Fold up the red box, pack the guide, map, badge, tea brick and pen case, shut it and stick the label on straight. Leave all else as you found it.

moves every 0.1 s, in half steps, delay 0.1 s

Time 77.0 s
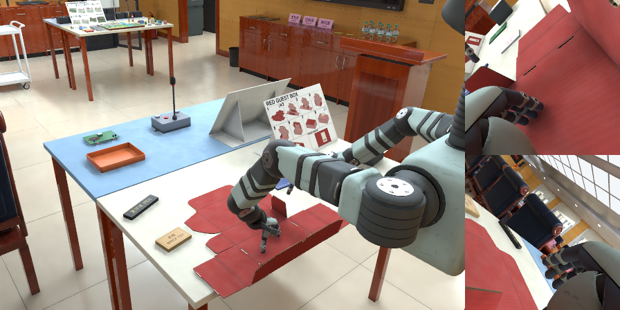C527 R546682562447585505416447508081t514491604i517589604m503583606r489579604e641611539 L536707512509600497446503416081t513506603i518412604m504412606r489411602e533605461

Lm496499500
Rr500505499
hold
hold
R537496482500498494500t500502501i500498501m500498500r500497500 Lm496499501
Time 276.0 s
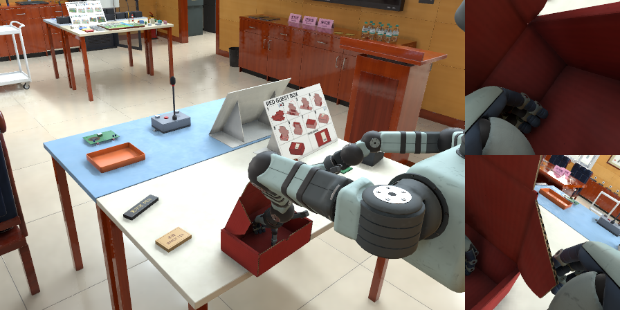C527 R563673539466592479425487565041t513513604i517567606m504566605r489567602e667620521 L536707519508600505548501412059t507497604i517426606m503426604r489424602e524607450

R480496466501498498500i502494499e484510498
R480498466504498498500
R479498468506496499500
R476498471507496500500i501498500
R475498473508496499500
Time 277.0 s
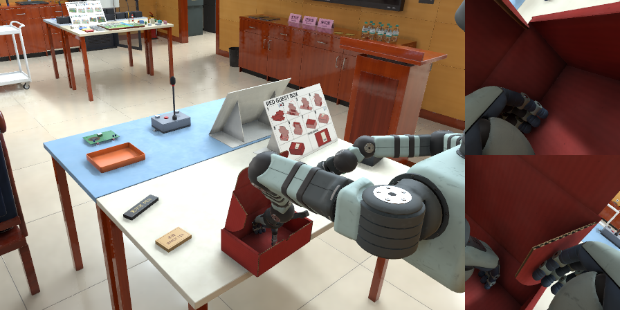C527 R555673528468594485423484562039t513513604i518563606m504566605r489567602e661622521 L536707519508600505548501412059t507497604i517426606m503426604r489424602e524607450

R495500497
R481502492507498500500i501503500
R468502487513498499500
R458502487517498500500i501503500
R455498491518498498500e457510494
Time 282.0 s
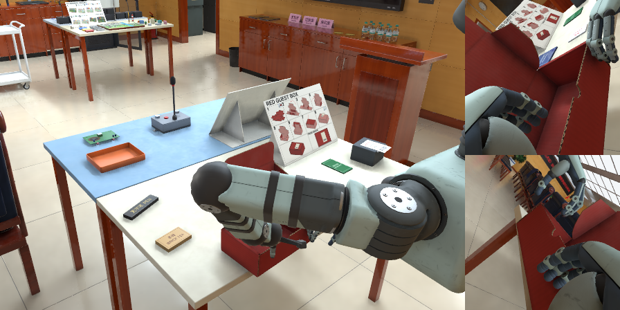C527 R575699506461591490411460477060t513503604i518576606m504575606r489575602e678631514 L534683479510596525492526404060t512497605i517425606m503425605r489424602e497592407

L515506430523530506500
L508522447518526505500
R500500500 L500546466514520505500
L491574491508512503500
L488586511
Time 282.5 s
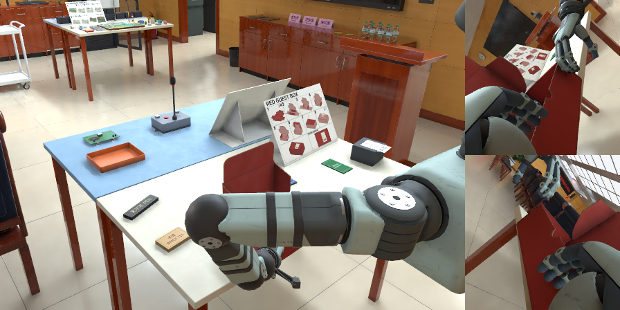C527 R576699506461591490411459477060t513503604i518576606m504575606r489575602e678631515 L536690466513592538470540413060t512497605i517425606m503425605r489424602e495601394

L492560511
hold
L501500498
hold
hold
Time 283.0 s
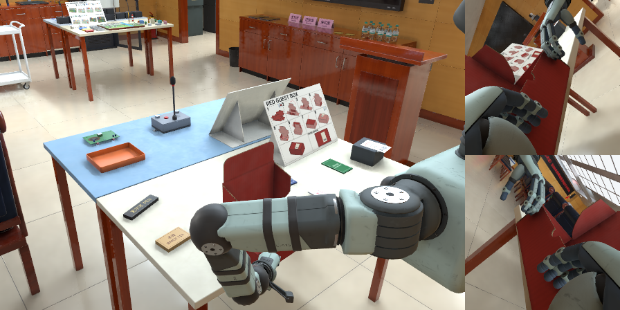C527 R576699506461591490411459477060t513503604i518576606m504575606r489575602e678631515 L534700467513591538469541414060t512497605i517425606m503425605r489424602e496610400

hold
R503500500
R504498501
hold
hold
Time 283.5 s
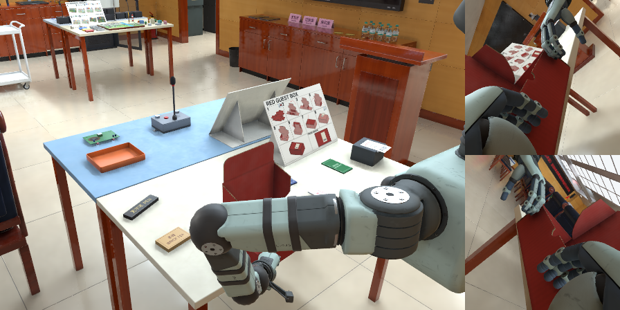C527 R576699507461591490411459477060t513503604i518576606m504575606r489575602e678631515 L534700468513591538469540414060t512497605i517425606m503425605r489424602e496610400

hold
R488500514500502500500 L491500513
R477500530 L478500528501498498500
R467500543500506500500r500501500 L470498543e503502517
R464500551500508500500 L468500549500496500500
R460498553500510500500 L468498553500496500500
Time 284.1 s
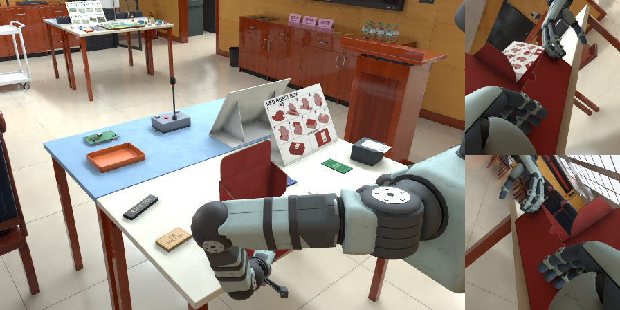C527 R572699512461591491411460479060t513503604i518576606m504575606r489576602e674631516 L530700473513591539470541414060t512497605i517425606m503425605r489424602e497610403

R462498554500510500500e460510501 L469498554500494500500
R463498557500510500500 L468498556500494500500
R464500555502510501500 L468498556500494500500
R461498556502510501500 L468498556
R461500556500510500500 L466498555500496500500
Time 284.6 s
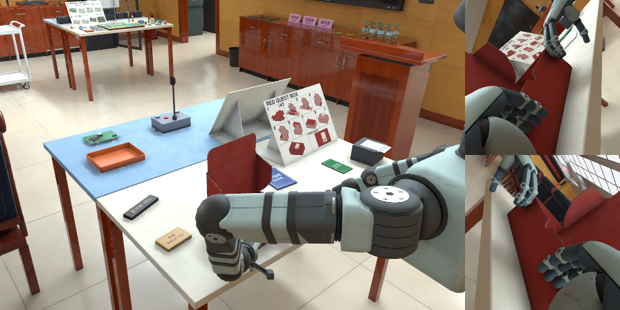C527 R562699527460591494410459487060t513503604i518576606m504575606r489576602e663632517 L522700488512591539475541412060t512497605i517425606m503425605r489424602e499611410

R461500556501512498500 L466498555500494500500
R462498554503512500500 L466498555500494503500
R464498551502510501500 L468498556500494503500
R468498549500508500500 L469498554500494500500
R472498544500508500500 L472498551
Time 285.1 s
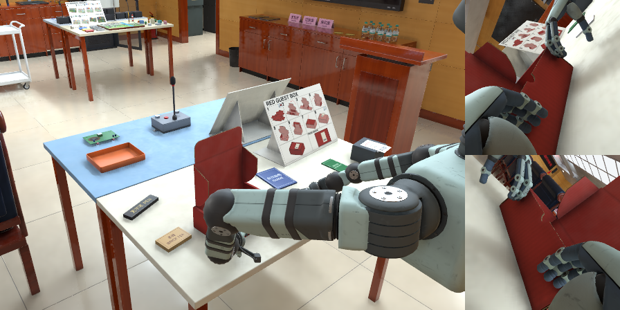C527 R552699540460591498409459495060t513503604i518576606m504575606r489576602e649632517 L514700501510591540478541411060t512497605i517425606m503425605r489424602e502613419

R475498536500508500500 L473496545500496500500
R478498531502506501500 L478498538
R480498528503506500500 L481498533502496501500
R490498515 L484498530502496501500
R498496503500502500500 L484496526
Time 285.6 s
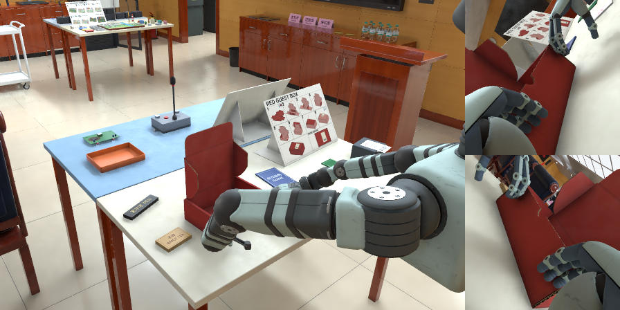C527 R545699552459591500409459501060t513503604i518576606m504575606r489576602e635632513 L506700515509591540482541411060t512497605i517425606m503425605r489424602e507618426

L491496516
hold
L503498500
L501498498500498500500
hold
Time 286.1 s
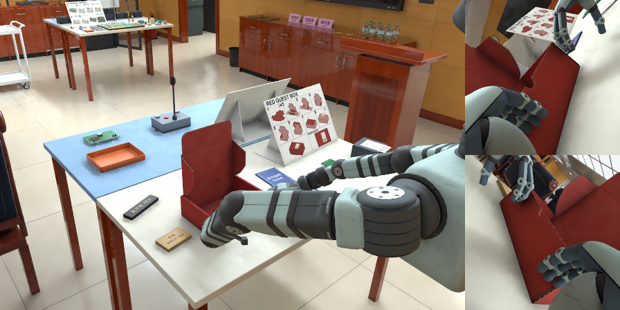C527 R544699553459591501409459501060t513503604i518576606m504575606r489576602e633632513 L504700519508591540483541410060t512497605i517425606m503425605r489424602e509620429

hold
hold
hold
R503496495 L502496497
R505494493 L503494495
hold
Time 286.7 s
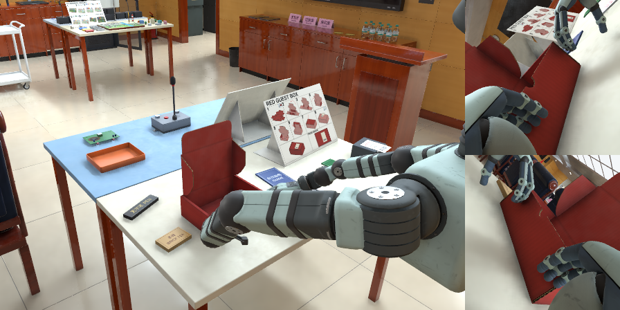C527 R544699553459591501409459501060t513503604i518576606m504575606r489576602e634632513 L503700518508591540483541410060t512497605i517425606m503425605r489424602e509620429

L502498497
hold
hold
R512468486e536494515 L511466488e482468485
R523436474e574482530 L520434475e462432471
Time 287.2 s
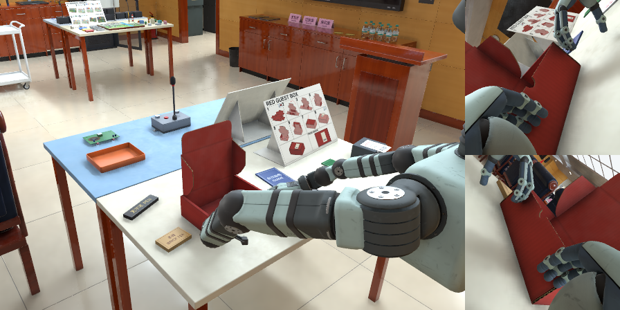C527 R544699552460591501409460501060t513503604i518576606m504575606r489576602e635632513 L504700518508591540483541410060t512497605i517425606m503425605r489424602e509620428

R542420476501496498500e586470534 L520416461499498502500e461416458
R555432480502492494500e571464528 L515428444496494499500
R571450493502486490500e560460523 L497442427493490500500
R586474507503480485500e548456519 L481460413490486498500
R598488517503476482500e540458513 L467472404488484499500
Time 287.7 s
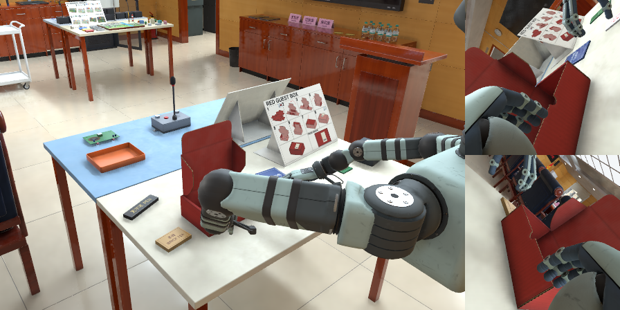C527 R558683548464593500407465494060t513503604i518576606m504575606r489576602e655624521 L506682504505593538488538408060t512497605i517425606m503425605r489424602e499601416

R603496521504474481500 L465478400487482498500
R605498520504474481500 L465478400487482498500
R605498520505474479500 L464478399488482499500
R605498520505474479500 L464478399488480499500
R604498522505474479500 L465480397487480498500
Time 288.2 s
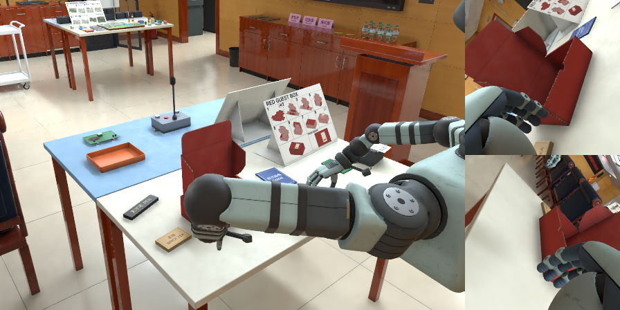C527 R585683554482598498406482472060t513503604i518576606m504575606r489576602e665613523 L496677478501596528504528404060t512497605i517425606m503425605r489424602e495590392

R606498523505474479500 L465480397486480500500
R605498520505472479500 L463478396486482500500e530518381
R582498516503478485500 L464478401488482499500e543558373
R541498507501490491500 L471482413490484498500e551604386
L473482417488484499500e557616413
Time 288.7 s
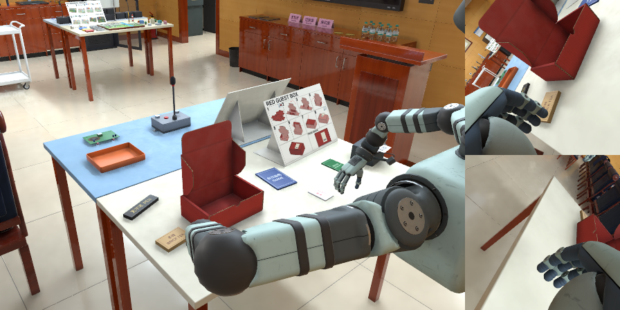C527 R610683559498600499412497452060t513503604i518576606m504575606r489576602e666604525 L486672453498598518521518404060t512497605i517425606m503425605r489424602e501594361

L467482408486482500500
L465482404486482500500
L477486435491488499500
L491492471
hold
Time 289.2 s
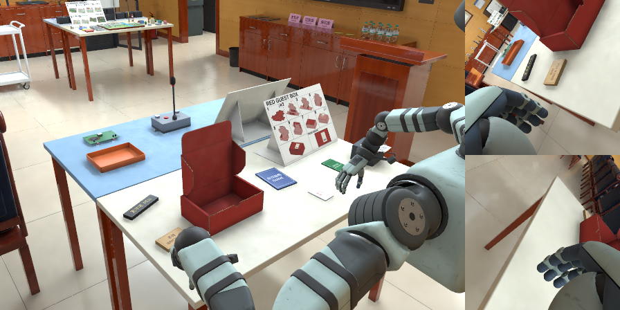C527 R610682559499600499412499452060t513503604i518576606m504575606r489576602e665603525 L479668434498600509532510406060t512497605i517425606m503425605r489424602e515616345

hold
hold
hold
R502500497
R501500498
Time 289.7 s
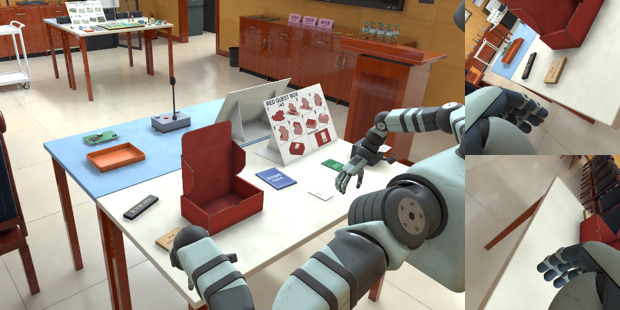C527 R610683559499600499412499452060t513503604i518576606m504575606r489576602e665603525 L479668434498600508533509406060t512497605i517425606m503425605r489424602e514616345

hold
R501500498
R501500498
hold
B502500500
B508500501
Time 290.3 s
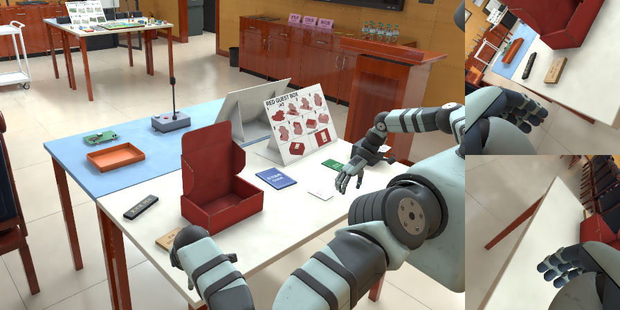C527 R610683559499600499412499452060t513503604i518576606m504575606r489576602e665603525 L479668434498600508533509406060t512497605i517425606m503425605r489424602e514616345

B517500503
B526500505
B534499506
B541499507
B548499508
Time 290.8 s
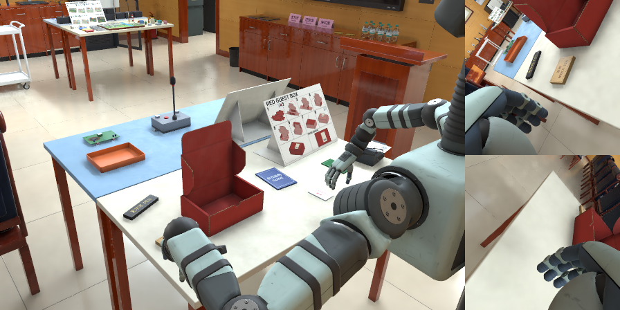C527 R601683569499600499413499451060t513503604i518576606m504575606r489576602e657603534 L472668442497600509534509406060t512497605i517425606m503425605r489424602e509615352

B552500509
L501500498 B555499509
B558499509
B559499510
B557500510
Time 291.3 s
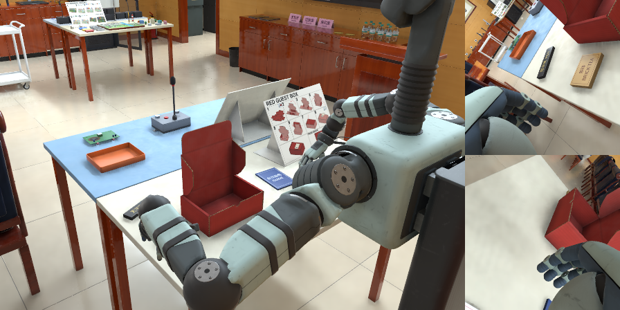C527 R580683591499600499415499448060t513503604i518576606m504575606r489576602e639603557 L455668460497600508537509407060t512497605i517425606m503425605r489424602e496616371

B555500509
B551499508
B546499508
B540499507
B532500506
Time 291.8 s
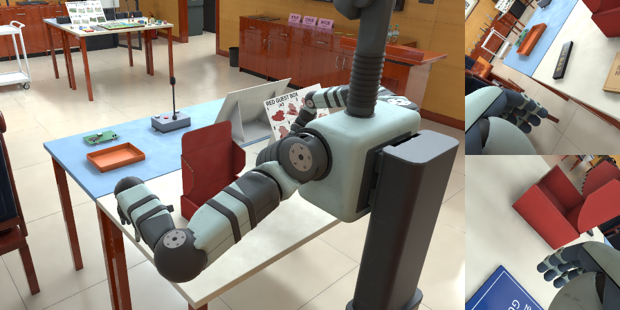C527 R559683612499600499416499445060t513503604i518576606m504575606r489576602e619603581 L438668477497600508540509409060t512497605i517425606m503425605r489424602e482616389

B524500504
B515500503
hold
hold
hold
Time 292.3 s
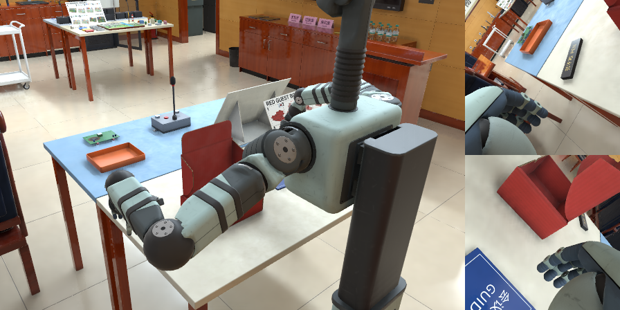C527 R552683619499600499417499444060t513503604i518576606m504575606r489576602e610603590 L433668482497600508541509409060t512497605i517425606m503425605r489424602e477616396

Rt500497500i500503500m500504500r500503500 B501500500
Rt500493500i500507500m500507500r500507500
Rt500490500i500509500m500510500r500509500
Rt500489499i500510499m500511500r500508500
Rt500489497i500510497m500512498r500511498
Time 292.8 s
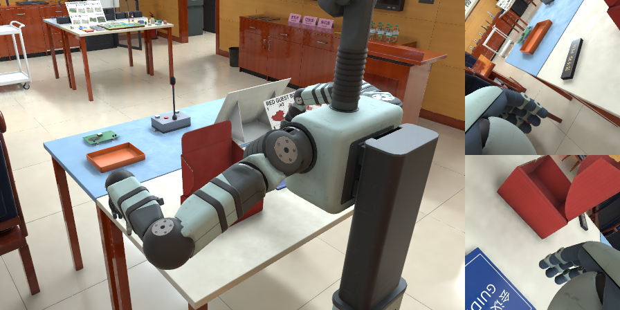C527 R552683619499600499417499444076t512495605i518584606m504583606r489584603e610603590 L432668483497600508541509409060t512497605i517425606m503425605r489424602e476616397

Rt500489495i500511495m500512496r500512496
Rt499489494i500512493m500512493r500512494
Rt500489493i500513492m500511493
Ri500508494r500508495
Ri500507495r500506496
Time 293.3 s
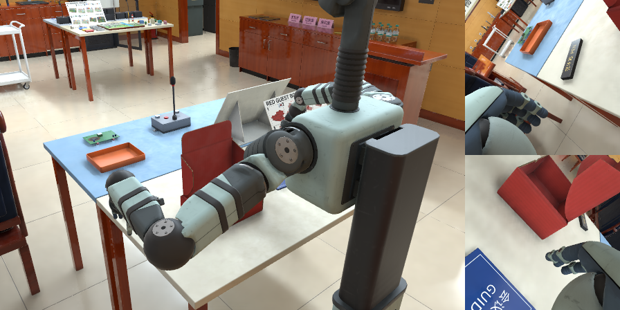C527 R552683619499600499417499444081t512479597i518598600m504601599r489599597e610603590 L433668482497600508541509409060t512497605i517425606m503425605r489424602e476616397

Ri500504496
Ri500503497
Ri500501499
R501498498
hold
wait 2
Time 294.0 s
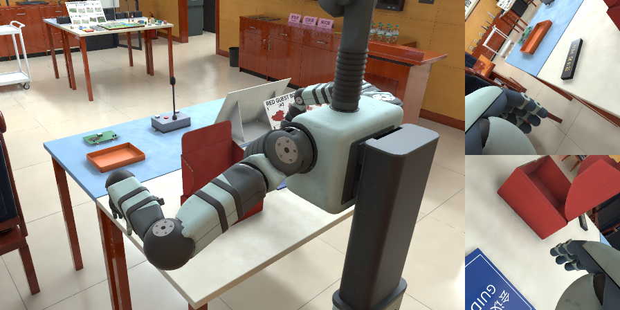C527 R552683619499600499417499444081t513476595i518603596m504603597r489604594e610603590 L433668482497600508541509409060t512497605i517425606m503425605r489424602e476616397

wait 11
R504522495
R506560492
R506586492
R505584494
R504568495502498501500
